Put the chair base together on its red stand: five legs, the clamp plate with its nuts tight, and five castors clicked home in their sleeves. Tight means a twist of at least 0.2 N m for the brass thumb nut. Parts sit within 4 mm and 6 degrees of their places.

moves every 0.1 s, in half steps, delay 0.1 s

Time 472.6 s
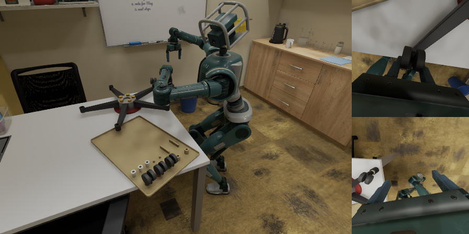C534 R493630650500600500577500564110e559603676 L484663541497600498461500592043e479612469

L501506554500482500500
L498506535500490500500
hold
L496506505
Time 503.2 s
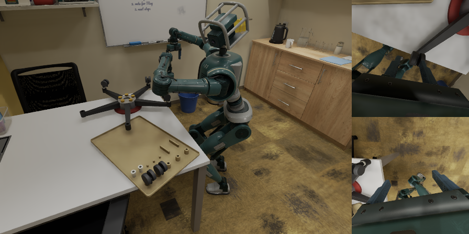C534 R493630650500600500577500564110e559603676 L482645533497600498444500583051e483601456

L476520371499474498500e560524381
L475524369499472498497e572522386
L476524371501472497500
L476524371502472499496
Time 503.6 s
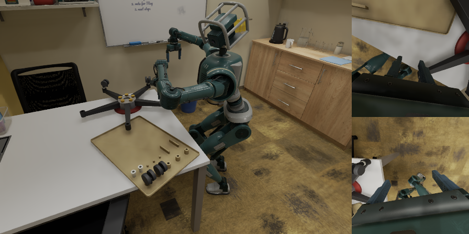C534 R493630650500600500577500564110e559603676 L476649506498600498429500570044e498606432

L473524370500474500500
L473526370500474500496
L474526372500474500500
L476524371500472500497
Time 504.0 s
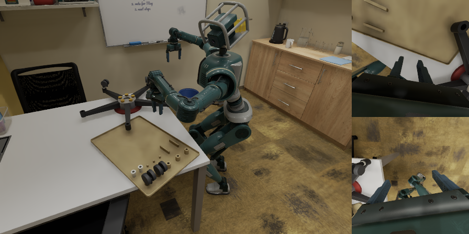C534 R493630650500600500577500564110e559603676 L470655476499600499416500553036e517610418

L476524371500472500500
L473524370500472500500
L473526370500474500500
L474524372500474500500
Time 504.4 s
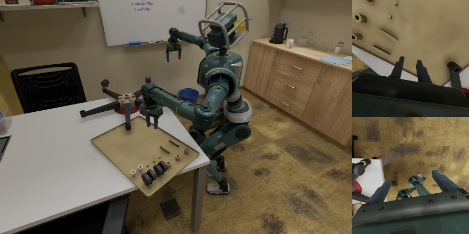C534 R493630650500600500577500564110e559603676 L465660452500600499407500538033e530611412

L476524371500474500500
L475526369501472502500
L473532374501474502500
L474540381500474500500
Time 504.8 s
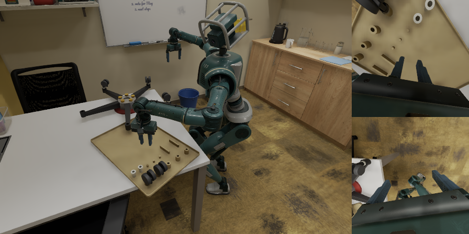C534 R493630650500600500577500564110e559603676 L460665425500600500402500519033e534612410

L479540403500480500500
L486534433498486501500
L491522464498492501500
Le494496501
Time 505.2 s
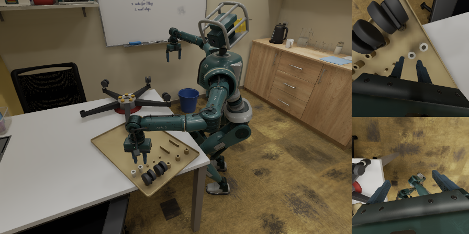C534 R493630650500600500577500564110e559603676 L456673407500600500400500506033e531613411

L497502499
hold
hold
hold
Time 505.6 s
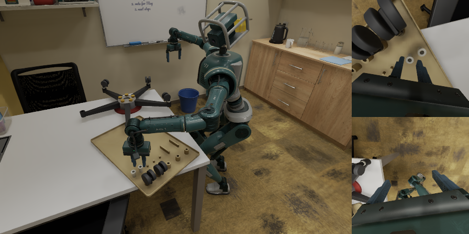C534 R493630650500600500577500564110e559603676 L455673406500600500400500506033e531613411

L499502503
L500510504
L502520508
L501524506
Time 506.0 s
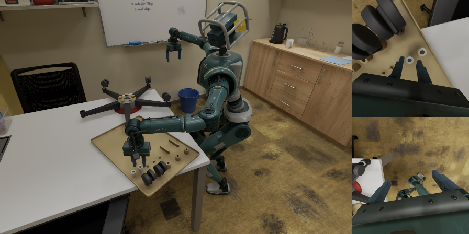C534 R493630650500600500577500564110e559603676 L456675407500600500400500506033e531613411

L499522503
L500514500
hold
hold
